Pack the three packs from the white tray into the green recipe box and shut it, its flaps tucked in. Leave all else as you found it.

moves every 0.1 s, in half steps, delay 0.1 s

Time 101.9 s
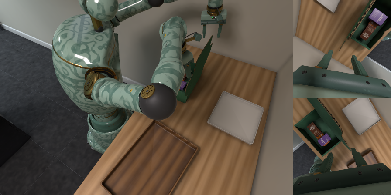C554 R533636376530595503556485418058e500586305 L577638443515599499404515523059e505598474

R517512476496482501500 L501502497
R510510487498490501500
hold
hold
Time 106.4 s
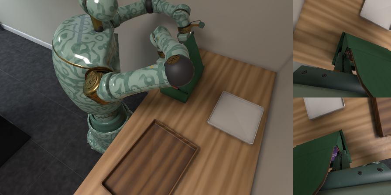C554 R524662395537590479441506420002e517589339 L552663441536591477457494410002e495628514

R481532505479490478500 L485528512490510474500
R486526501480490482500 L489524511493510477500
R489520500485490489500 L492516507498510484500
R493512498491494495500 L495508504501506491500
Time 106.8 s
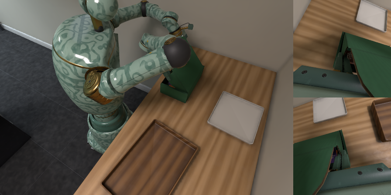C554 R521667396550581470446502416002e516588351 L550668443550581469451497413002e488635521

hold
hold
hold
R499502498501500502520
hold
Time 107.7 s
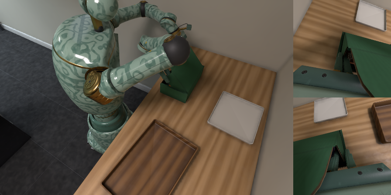C554 R521668395552580469448501415022e516588355 L550669444551580469449499414002e487637523

R465454509
R457444506498498501500
R456442487498498501500
R461442461499498503500
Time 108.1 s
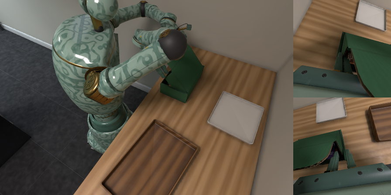C554 R513657397552580470449500414022e511580354 L550669444551580469449499414002e487637523

R484442444503500507503
R521444438508500514500
R555458448510500520511
R579478465511500522500
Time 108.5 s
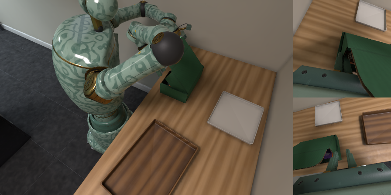C554 R513645385546585474450500413036e507577331 L550669444551580469449499414002e487637523

R592504488508498516522
R595530506506496509500
R590548521504494505522
R584556527503494501500
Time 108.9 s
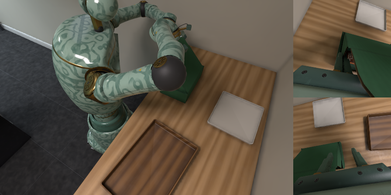C554 R530646383537591479451499413058e509583324 L550669443551580469449499414002e487636523

R579562531502496499518
R573566532
R562570532503502501504
R548574529503506503500
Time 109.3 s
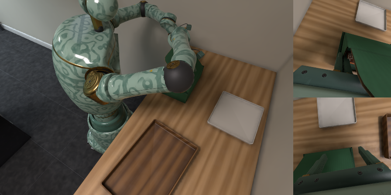C554 R549662390535592481453500412103e518595333 L550668443551580469449499414002e487636523

R535570518503506501500
R525562509502504499500
R516552502 L499500498498500501520
R511542500
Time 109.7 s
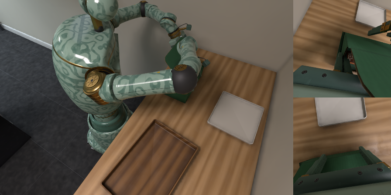C554 R557676394532593481450500414103e523605337 L550669443551580469449499414002e487637523

R506526498500500500500 L493492505500502500500
R500512500 L480474514500504500500
L473458524500508500500
R498502501 L474448532502514499500
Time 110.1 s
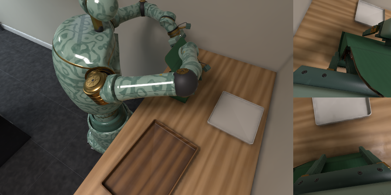C554 R558680393532593481450500414103e523607337 L548666445550580468448499415022e485635524

L489442539502522499500
L512442541500530500500
R497502499 L529436536501532502500
R494502502 L535426525506532504500
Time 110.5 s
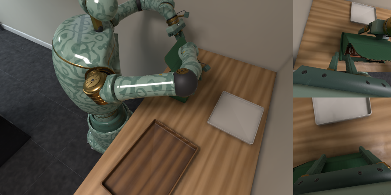C554 R558680394532593482450500414103e523607337 L547653454544580460433500426022e480628530

R493504503 L529420508509532507504
R493504503 L520416490513528510500
L501426474514526509512
L474450456511530506500
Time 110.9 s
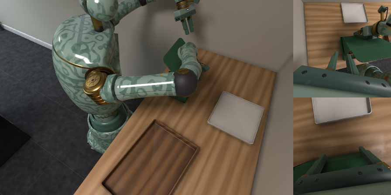C554 R557681394532593481450500414103e523607338 L552637455530585457419499441026e486618524

L453476445510532503515
R498500501 L442494439508532503500
L437504437505534502515
L433510438505532502500
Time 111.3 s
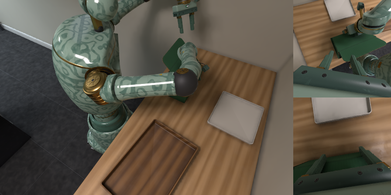C554 R557681394532593481450500414103e523607338 L544631444517589458407500462053e491610517

L434512440503532501514
L434514442503530501500
L441516448503526501508
L451514457501522502500
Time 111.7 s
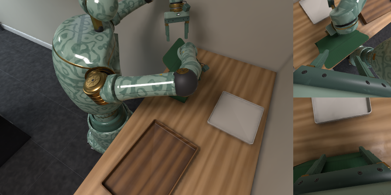C554 R557681394532593481450500414103e523607338 L529633430506591458401500485082e495610512

L468508474500514500500
L486502491
L497500497
hold
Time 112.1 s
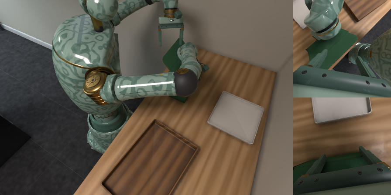C554 R557681394532593481450500414103e523607338 L522635424502591459400500496090e497611510

hold
L490510506500502500500
L477522513
L465534520500502500500
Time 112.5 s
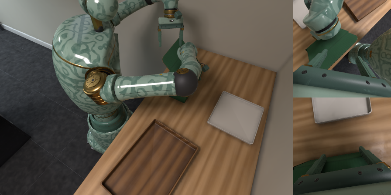C554 R557681394532593481450500414103e523607338 L521637425501591459400500497090e496613512

L456544524500506500500
L452558532500516500500
L453572540501526502500
L458580540501532502500
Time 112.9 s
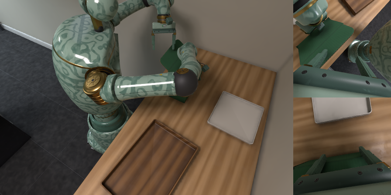C554 R557681394532593481450500414103e523607338 L513646430499591458400501503090e492619518

L463584536501532502500
L471590531501532502500
L479590528501530502500
L481580523500520500500
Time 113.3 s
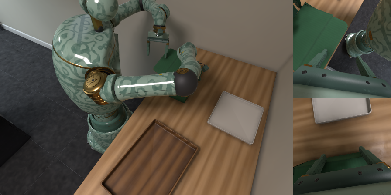C554 R557681394532593481450500414103e523607338 L504668438487591460405500530090e484631527

L479564517502512499500
L471534518
L465508520
L474502517
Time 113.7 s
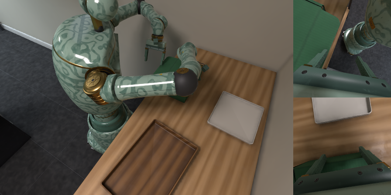C554 R557681394532593481450500414103e523607338 L500679442484591462408500538090e480635529

L490510506
L505512496
L513512490
L513516490
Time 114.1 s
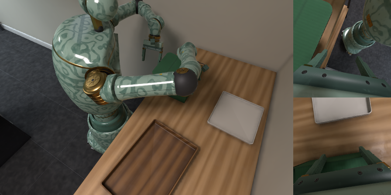C554 R557681394532593481450500413103e523607338 L498681444484591462407500538090e478636530

L513522490
L513526490
L515524490
L522512485
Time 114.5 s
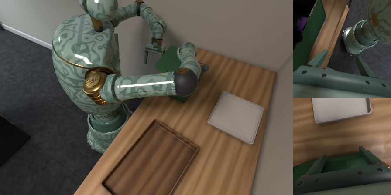C554 R557681394532593481450500413103e523607338 L501687441484591462408499538090e481639528

L529498482
L531484479
L532474479
L535464475
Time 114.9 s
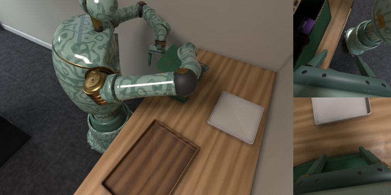C554 R557681394533593481449500414103e523607338 L507685438486591461407502538090e485638524

L537454475
L535460475
L536472477
L528486483
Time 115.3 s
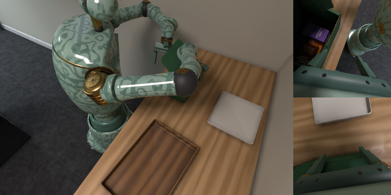C554 R557681394533593481449500414103e523607338 L516677432484591462407500538090e493633517

L516494487
R499504498495500493500 L508498493500500500500
R501508497492500484500 L503502497
R505514496488500481500 L499504503
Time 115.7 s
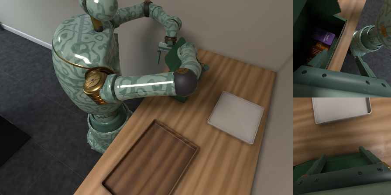C554 R557681394533592481449500414103e523607338 L519675430485591461407501538090e494633515

R506520493486498480500 L497502503
R510524492484498476500 L495500504
R511526489484500476500 L494498507
R513524489484500476500 L490496508
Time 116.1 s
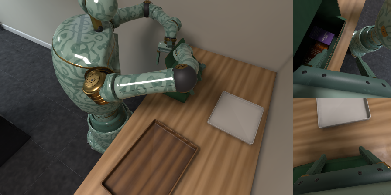C554 R559682394545586475450501413103e523606343 L517676431484591461407500538090e493634516

R511520489486500480500 L490496508
R507516491490500485500
hold
L500498500
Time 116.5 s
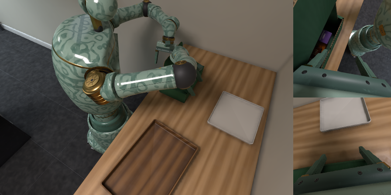C554 R560683393552581471450502414103e523606345 L516676432485591461407500538090e492633517

hold
R503514492494500496500 L498498501
R498512494496502500500 L485492510
R494508496500504504500 L468486523
